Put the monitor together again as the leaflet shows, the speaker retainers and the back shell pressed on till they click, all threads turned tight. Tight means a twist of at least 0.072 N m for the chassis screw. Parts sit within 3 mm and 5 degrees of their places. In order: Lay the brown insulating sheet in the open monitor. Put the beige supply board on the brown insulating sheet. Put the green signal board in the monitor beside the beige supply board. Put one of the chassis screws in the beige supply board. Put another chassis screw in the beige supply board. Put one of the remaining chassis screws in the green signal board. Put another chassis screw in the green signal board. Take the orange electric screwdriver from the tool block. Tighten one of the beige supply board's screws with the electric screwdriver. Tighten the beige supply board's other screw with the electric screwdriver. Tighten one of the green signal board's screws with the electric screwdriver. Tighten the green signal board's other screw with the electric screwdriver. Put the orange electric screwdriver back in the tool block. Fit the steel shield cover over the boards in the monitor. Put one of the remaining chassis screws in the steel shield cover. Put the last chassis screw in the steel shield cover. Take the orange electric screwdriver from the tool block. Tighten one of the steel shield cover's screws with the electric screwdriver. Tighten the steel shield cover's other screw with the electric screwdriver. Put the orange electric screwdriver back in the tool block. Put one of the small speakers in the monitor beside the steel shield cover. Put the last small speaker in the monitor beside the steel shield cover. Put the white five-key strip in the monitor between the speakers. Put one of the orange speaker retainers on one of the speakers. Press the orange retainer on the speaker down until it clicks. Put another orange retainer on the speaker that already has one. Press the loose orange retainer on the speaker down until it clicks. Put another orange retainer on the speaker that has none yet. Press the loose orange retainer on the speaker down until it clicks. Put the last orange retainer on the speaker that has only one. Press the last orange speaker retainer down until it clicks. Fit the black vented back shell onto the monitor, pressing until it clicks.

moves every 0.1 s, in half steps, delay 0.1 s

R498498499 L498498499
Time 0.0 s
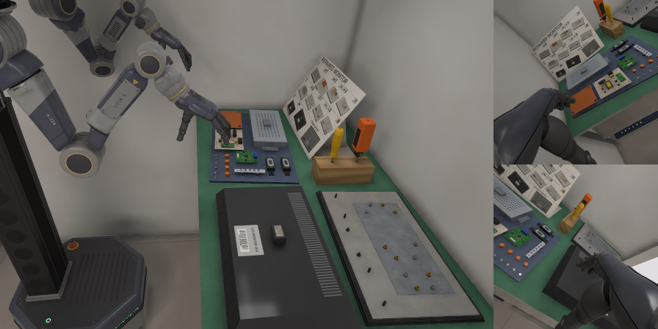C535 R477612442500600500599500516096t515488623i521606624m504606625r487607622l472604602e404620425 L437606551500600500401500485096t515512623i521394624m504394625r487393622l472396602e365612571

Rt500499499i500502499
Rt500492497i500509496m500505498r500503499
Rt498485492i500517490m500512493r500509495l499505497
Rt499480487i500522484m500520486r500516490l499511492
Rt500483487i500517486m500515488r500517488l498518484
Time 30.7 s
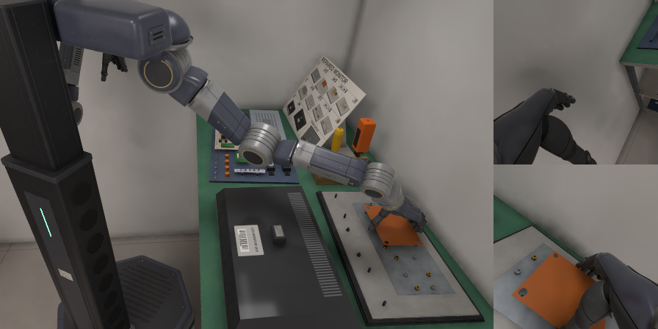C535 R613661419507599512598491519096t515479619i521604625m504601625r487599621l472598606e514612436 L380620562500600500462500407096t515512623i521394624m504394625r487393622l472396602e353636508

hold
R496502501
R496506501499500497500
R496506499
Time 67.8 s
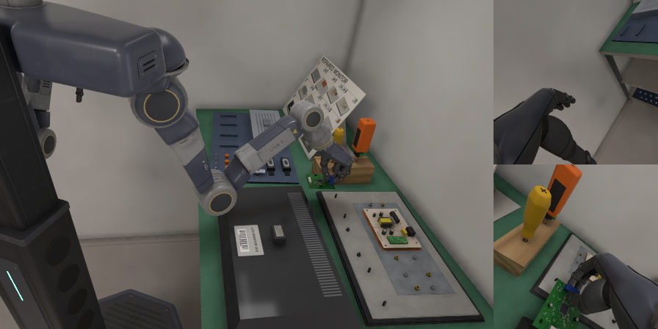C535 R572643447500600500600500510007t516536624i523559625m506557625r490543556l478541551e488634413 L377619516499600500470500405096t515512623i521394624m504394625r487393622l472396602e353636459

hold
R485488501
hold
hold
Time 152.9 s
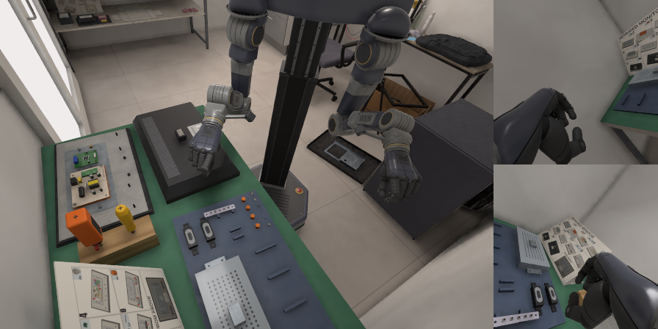C549 R483641362491590457482456412007t517531607i518562608m507544574r490540566l478539559e501655467 L599632339488582444517557580006t517468607i518438608m506457574r490460566l479461559e607655446

R590550467525498496500t500501500i500499500m499500500r499500500l501500500
R591548466524498494500t500502500i500498500m500500499r500500499
R591550466525498493500t500503499i500498499m500500497r500500497l500501498
R591550466527498494500t500501500i500501500m500500501r500500501l500500501
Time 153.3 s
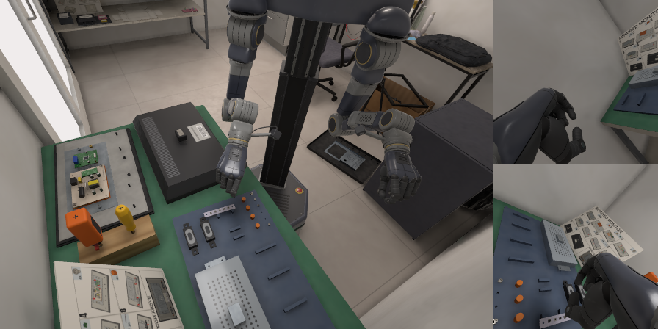C549 R503652355494597475482474405006t518532606i518561608m506544574r490540566l479539559e496654456 L599632339488582444517557580006t517468607i518438608m506457574r490460566l479461559e607655446

R590548467525498496500r500500501l500500501
R586548469524498494500t500499501m500500502
R576546474521500494500
R549540484512500495500
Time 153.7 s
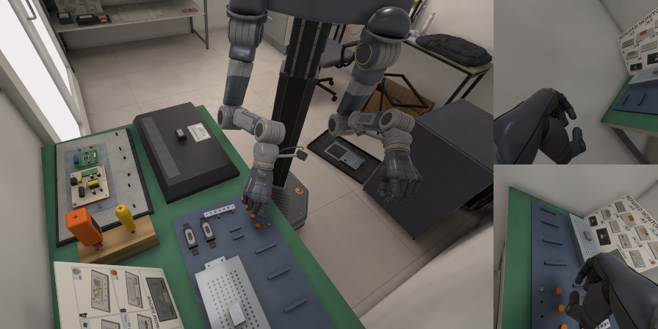C549 R523664348498600494482494402005t518533606i518561607m506544574r490540566l479539560e495649439 L599632339488582444517557580006t517468607i518438608m506457574r490460566l479461559e607655446

R522534493 L497498503
R506520500501500498500
hold
hold
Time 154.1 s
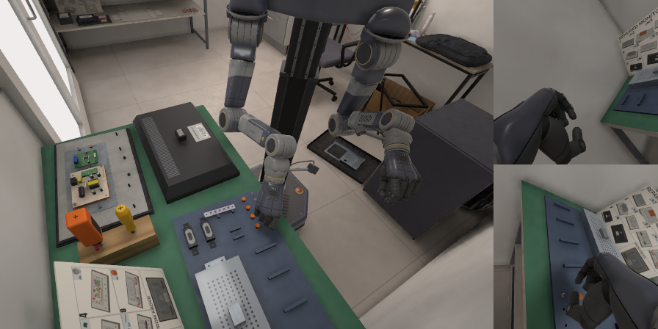C549 R530671346500600500482500402005t518533606i518561608m506544574r490540566l479539560e497648435 L599632339488582444517557580006t517468607i518438608m506457574r490460566l479461559e607655446

hold
R499500502
R499502502
R497516503499498502500
R497530503
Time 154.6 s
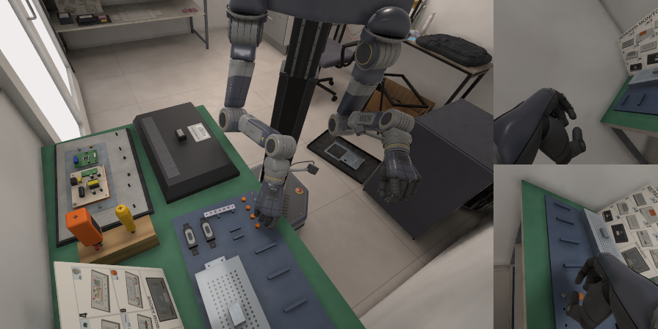C549 R530672345500600500482500402005t518533606i518561608m506544574r490540566l479539560e497648435 L599632339488582444517557580006t517468607i518438608m506457574r490460566l479461559e607655446

R499540502
R499542502
R499534502e495502509
R499522502e493500505
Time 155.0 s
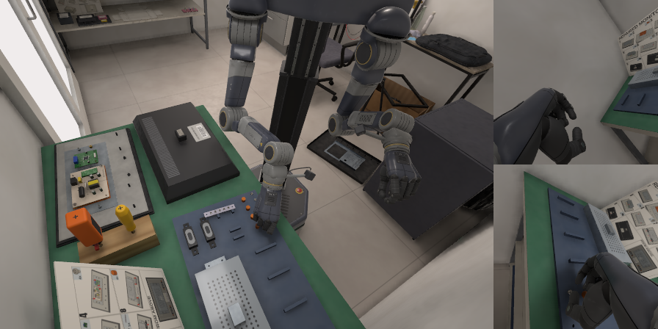C549 R529680346500600500483500401005t518533606i518561608m506544574r490540566l479539560e497649438 L599632339488582444517557580006t517468607i518438608m506457574r490460566l479461559e607655446

hold
R500502503
hold
Rt500505500i500495500
hold
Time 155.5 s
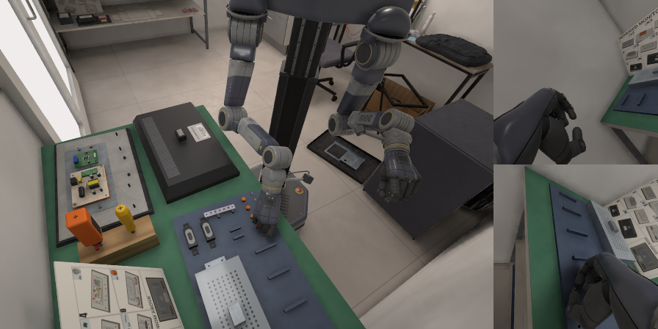C549 R529683346500600500483500401005t518533606i518561608m506544574r490540566l479539560e496649439 L599632339488582444517557580006t517468607i518438608m506457574r490460566l479461559e607655447

hold
Ri501495500
Rt500497500i501495500
Ri500499500
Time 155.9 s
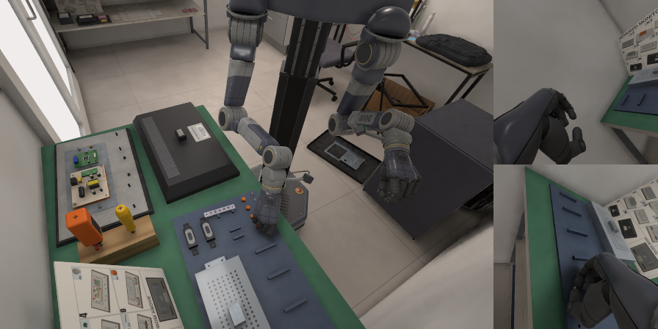C549 R529683346500600500483500401000t518537607i519557608m506544574r490540566l479539560e496649439 L599632339488582444517557580006t517468607i518438608m506457574r490460566l479461559e607655447

Rt500501498i500499498m500500499r500500499l500500499
Rt500503498i500499498m500500497r500500497l500500497
Rt500505498i500497498
Rm500500497r500500497
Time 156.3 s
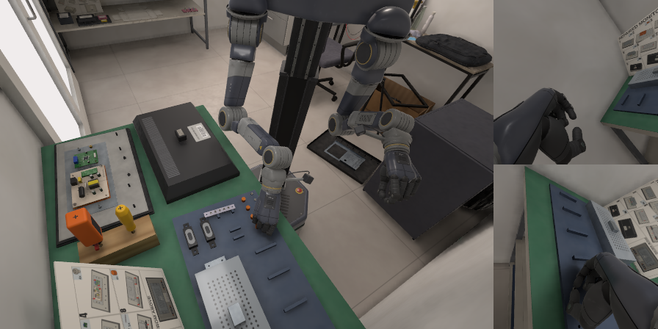C549 R529683346500600500483500401000t518535606i519555607m507544573r490540565l478539559e496649439 L599632339488582444517557580006t517468607i518438608m506457574r490460566l479461559e607655447

Ri501496499m500500497r500500497l501501498
Rm500500497l501501498
Rm500500497r500500497l501501498
R499496502t501504498m500500497r500500497l500501498
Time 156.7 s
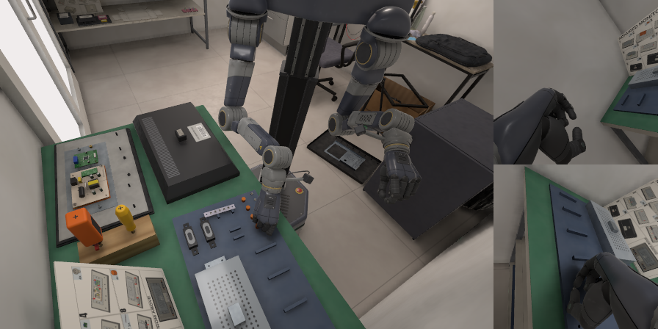C549 R529683346500600500483500401000t517535606i519555607m507544569r490540561l479540555e496649439 L599632339488582444517557580006t517468607i518438608m506457574r490460566l479461559e607655447

R499490502
R495476503t501505498i501495497m500500497r500501497l500500498
R486462507
R467450513498504499500m500501497l500501498
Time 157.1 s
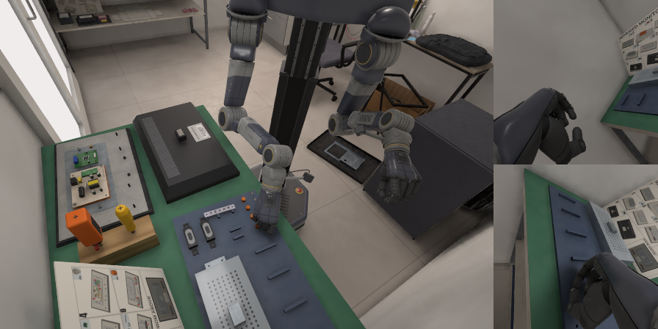C549 R529680346500600500483500401000t518535606i519554608m507544566r490540558l478541553e496649439 L599632339488582444517557580006t517468607i518438608m506457574r490460566l479461559e607655447

R442440524500506500500
R425436530500506500500i500496498r500501499
R417436534500506500500
R410444536502506501500
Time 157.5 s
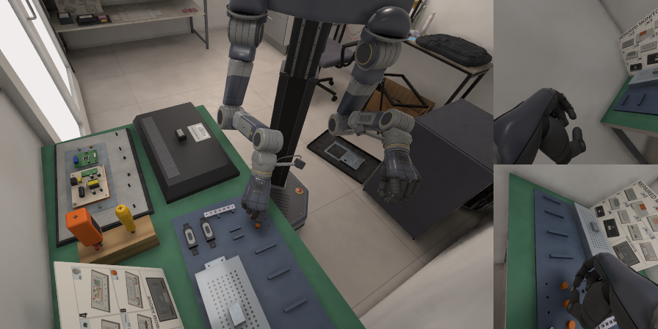C549 R518668350500600499480499402000t518535606i520554608m507545563r490541557l478542551e494650441 L599632339488582444517557580006t517468607i518438608m506457574r490460566l479461559e607655447

R405456536502506501500r499502499
R400470538501506498500
R398482541501506498500
R396490539502506501500
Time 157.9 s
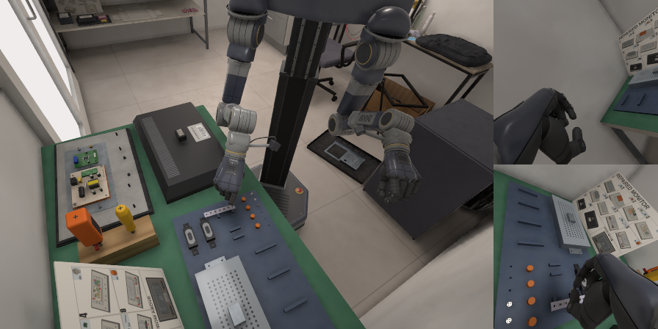C549 R497658357500600499475499403000t518536606i519554608m507545563r490543556l478542551e492651446 L599632339488582444517557580006t517468607i518438608m506457574r490460566l479461559e607655447

R396496539502506501500
R396500539500506500500
R398500541500506500500
R398498541502506501500
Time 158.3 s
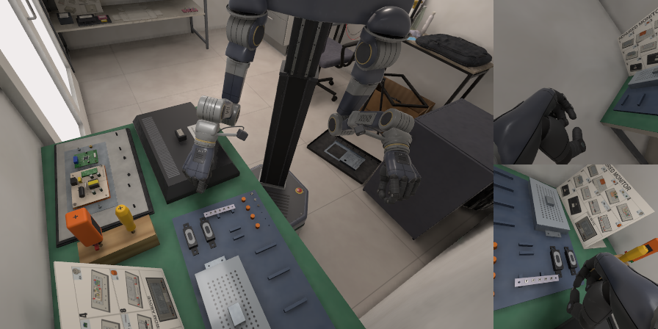C549 R475657366500600500471500404000t518536606i519554608m507545563r490543556l478542551e491652452 L599632339488582444517557580006t517468607i518438608m506457574r490460566l479461559e607655447

R396498539502506501500e478498507
R396500539499506502500
R396500539499506502500
R398498541500506500500
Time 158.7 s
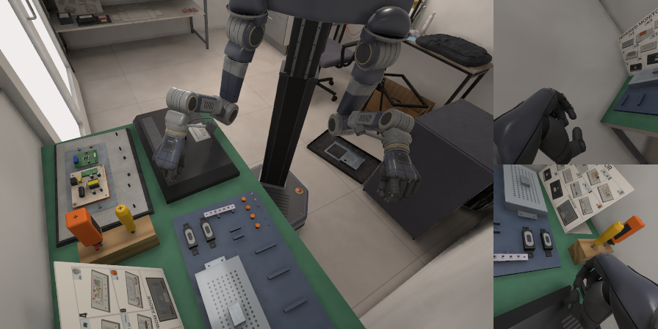C549 R452657374500600500467500406000t518536606i519554608m507545563r490543556l478542551e487652454 L599632339488582444517557580006t517468607i518438608m506457574r490460566l479461559e607655446

R396498539500508500500
R396498539500508500500
R399498539502506501500
R398498541502506501500
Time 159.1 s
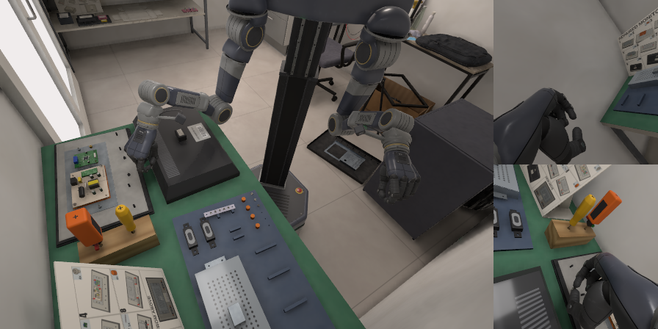C549 R429657382500600500462500408000t518536606i519554608m507545563r490543556l478542551e480650453 L599632339488582444517557580006t517468607i518438608m506457574r490460566l479461559e607655446

R398500541499506502500
R398500541499506502500
R399502539500506500500
R399506539500506500500
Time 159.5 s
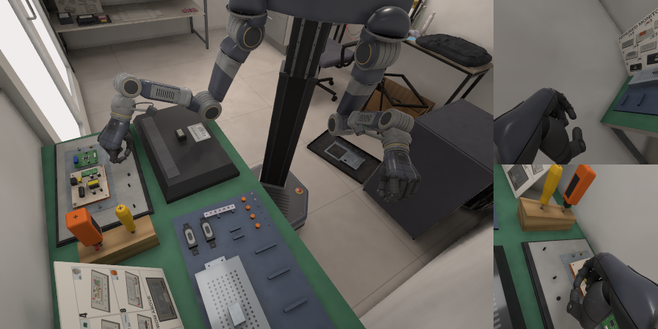C549 R406658391500600500458500409000t518536606i519554608m507545563r490543556l478542551e470645451 L599632339488582444517557580006t517468607i518438608m506457574r490460566l479461559e607655446

R399510539500506503500
R402512539500508503500e447464509
R406514537
R427520529499504502500
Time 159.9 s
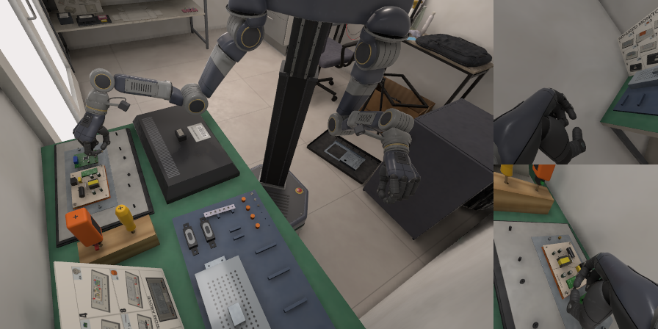C549 R384660399501600500454501411000t518536606i519554608m507545563r490543556l478542551e458637451 L599632339488582444517557580006t517468607i518438608m506457574r490460566l479461559e607655446

R459524517499504502500
R485522508 L504500501
hold
hold
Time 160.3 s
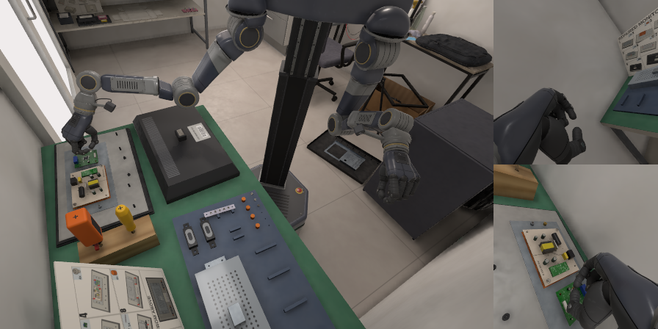C549 R373665403501600500452500412000t518536606i519554608m507545563r490543556l478542551e452632452 L599632339488582444517557580006t517468607i518438608m506457574r490460566l479461559e607655446

hold
hold
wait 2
R504496501
hold
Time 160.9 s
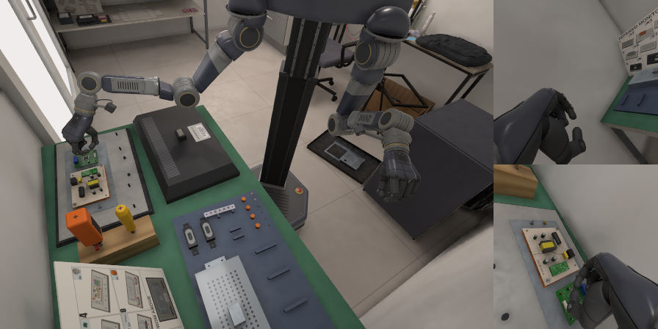C549 R373666403500600500452500412000t518536606i519554608m507545563r490543556l478542551e453633452 L599632339488582444517557580006t517468607i518438608m506457574r490460566l479461559e607655446

R503496500
hold
hold
R503514500
R504530498
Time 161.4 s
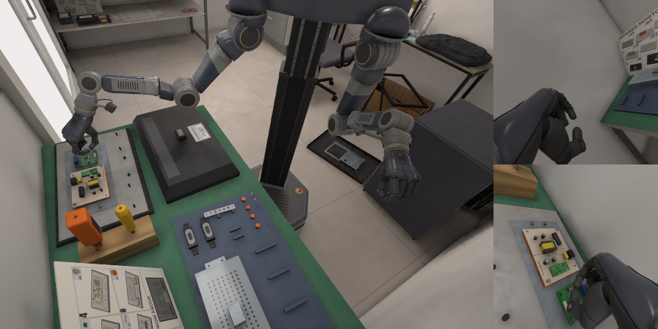C549 R373665403500600500452500412000t518536606i519554608m507545563r490543556l478542551e453633452 L599632339488582444517557580006t517468607i518438608m506457574r490460566l479461559e607655446

R504540498
R503540500
R503532503
R503518503
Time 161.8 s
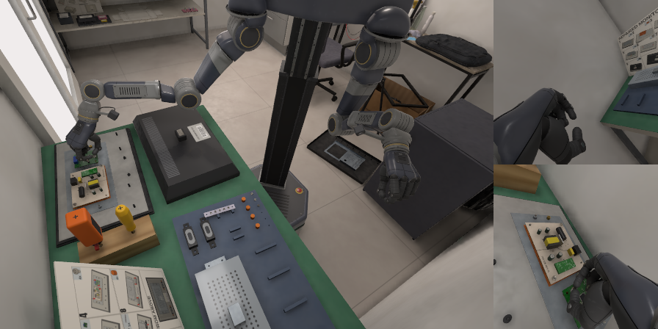C549 R373673402500600500452500412000t518536606i519554608m507545563r490543556l478542551e454634452 L599632339488582444517557580006t517468607i518438608m506457574r490460566l479461559e607655446

R502510501
R502506501
R502502501
hold
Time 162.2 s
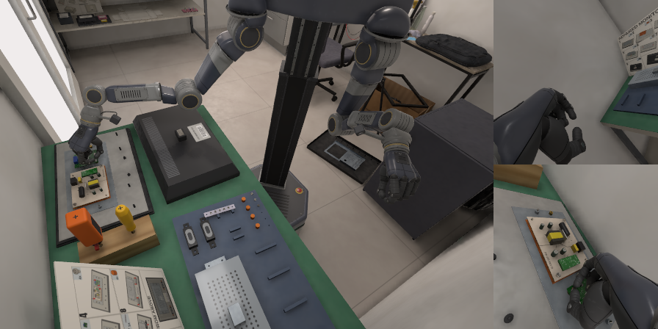C549 R373677402500600500452500412000t518536606i519554608m507545563r490543556l478542551e455635452 L599632339488582444517557580006t517468607i518438608m506457574r490460566l479461559e607655446

hold
R503496500
R506494500t501504499i501495497
R504498501
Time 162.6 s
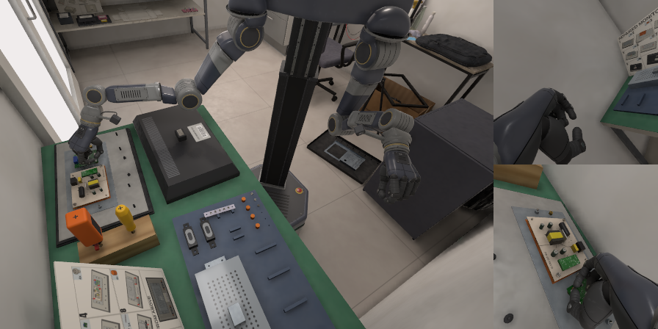C549 R373677402500600500452500412000t518536606i519554608m507545563r490543556l478542551e455635452 L599632339488582444517557580006t517468607i518438608m506457574r490460566l479461559e607655446

R502502501
hold
hold
hold
